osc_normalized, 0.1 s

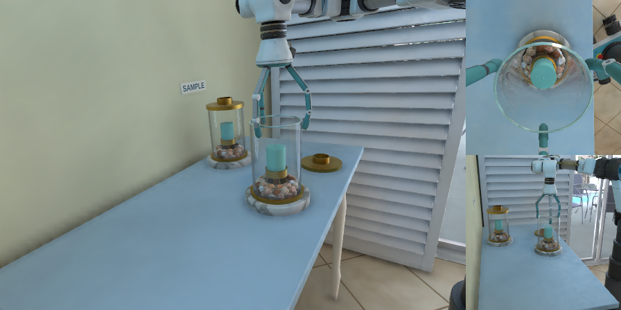R 382 -271 209, 0 0 -100, -52 85 0, 130, tips 0 -70 199, 62 36 200, -62 36 200. Base. Camera 340 391 370, 22 -92 -33, -98 -21 -7

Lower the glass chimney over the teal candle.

[0.000, 0.001, 0.035, 0.000, 0.000, 0.000, -0.58, 0.000, -0.034, 0.000, 0.026, 0.016, -0.001, -0.020, 0.014, 0.000, 0.000, 0.000, 0.000]
